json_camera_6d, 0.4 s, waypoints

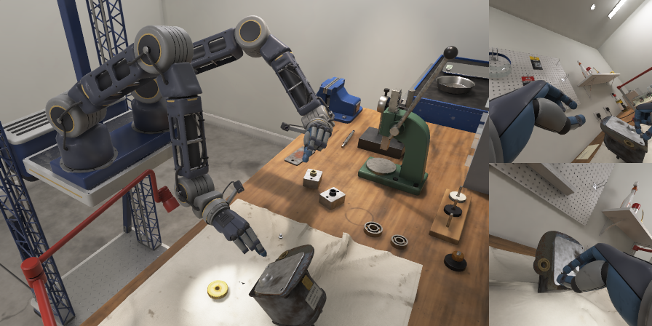R 34 188 824, 65 76 8, 21 -7 -98, 0, tips 14 32 104, 13 49 105, 6 38 52, -8 36 47. L 148 -19 905, -33 81 -49, -14 47 87, 6, tips 13 -26 104, 13 -53 105, 5 -36 62, -8 -34 55. Camera 704, -1 -84 -54
{"right": {"position": [0.034, 0.188, 0.824], "rotation": [0.734, -0.647, 0.206, 0.210, -0.071, -0.975], "gripper": 0.000, "thumb": [0.014, 0.032, 0.104], "index": [0.013, 0.049, 0.105], "middle": [0.006, 0.038, 0.052], "ring": [-0.008, 0.036, 0.047]}, "left": {"position": [0.148, -0.019, 0.905], "rotation": [-0.931, -0.362, 0.040, -0.144, 0.469, 0.871], "gripper": 0.006, "thumb": [0.013, -0.026, 0.104], "index": [0.013, -0.053, 0.105], "middle": [0.005, -0.036, 0.062], "ring": [-0.008, -0.034, 0.055]}}

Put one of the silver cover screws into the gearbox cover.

{"right": {"position": [0.037, 0.204, 0.819], "rotation": [0.760, -0.593, 0.266, 0.226, -0.143, -0.964], "gripper": 0.000, "thumb": [0.014, 0.041, 0.101], "index": [0.015, 0.038, 0.101], "middle": [0.005, 0.037, 0.053], "ring": [-0.008, 0.035, 0.048]}, "left": {"position": [0.148, -0.019, 0.904], "rotation": [-0.931, -0.362, 0.041, -0.144, 0.469, 0.871], "gripper": 0.007, "thumb": [0.013, -0.027, 0.104], "index": [0.013, -0.053, 0.105], "middle": [0.005, -0.036, 0.062], "ring": [-0.008, -0.034, 0.055]}}
